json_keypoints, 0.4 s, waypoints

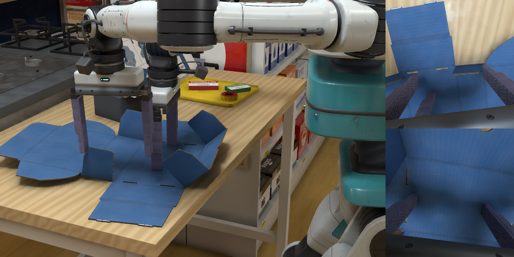R 445 48 15, 1 0 -100, 0 100 0, 128. L 509 192 82, -3 0 -100, 100 0 -3, 128. Base. Camera 136 1190 533, 19 -91 -36, -98 -21 -1
{"right": {"points": [443.9, 48.3, 134.7, 444.5, -25.5, 14.7, 444.6, 122.2, 14.7]}, "left": {"points": [513.2, 191.5, 202.4, 583.5, 191.6, 80.2, 435.5, 191.5, 84.8]}, "base": [0.0, 0.0, 0.000]}

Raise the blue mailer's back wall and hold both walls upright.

{"right": {"points": [444.0, 47.6, 115.9, 444.4, -26.2, -4.2, 444.2, 121.8, -3.9]}, "left": {"points": [498.2, 193.1, 217.5, 546.7, 192.7, 85.1, 401.7, 193.5, 114.8]}, "base": [-0.1, -0.1, 0.000]}
